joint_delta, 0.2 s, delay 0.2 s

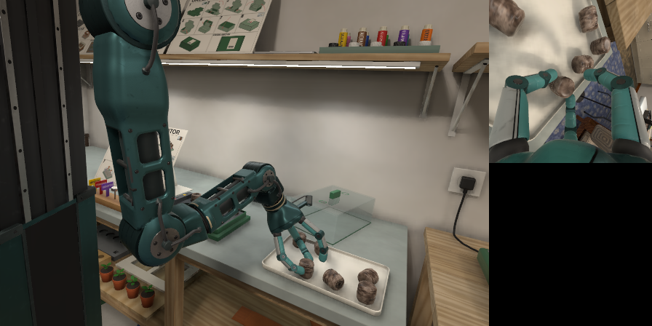R joints -50 -1 112 -8 -74 123, 404 219 46, 60 -30 -74, -5 -94 34, 50, tips 0 -33 153, 29 17 152, -29 17 153. Torso joints 727. Base. Camera 289 -395 421, -9 97 -24, 99 12 7

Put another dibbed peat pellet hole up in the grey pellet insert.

R500500500500500500486t500507500i495497500m505496500 B500500500
